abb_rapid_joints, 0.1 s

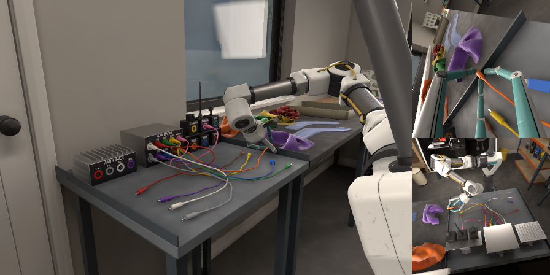R joints 151 46 -126 104 -109 116 127, 607 -441 31, 6 -83 -56, -4 56 -83, 20, tips 0 -19 199, 14 7 199, -14 6 200. Torso joints 99. Base. Camera 88 522 357, 64 -72 -26, -75 -66 0
MoveAbsJ [150.5,46.1,-126.4,104.0,-109.0,115.9,127.3], vmax, fine, tool0;
g_MoveTo 20.2;
Set_thumb [0.0,-19.0,199.4];
Set_index [13.5,6.6,199.0];
Set_middle [-14.1,6.5,199.5];
Set_torso [98.6];
Set_base [0.0,0.0,0.0];

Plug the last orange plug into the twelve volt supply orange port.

MoveAbsJ [150.6,45.6,-127.3,104.2,-109.2,115.9,128.0], vmax, fine, tool0;
g_MoveTo 16.3;
Set_thumb [0.0,-12.0,197.4];
Set_index [13.6,6.7,199.0];
Set_middle [-14.1,7.0,199.9];
Set_base [0.1,0.0,0.0];
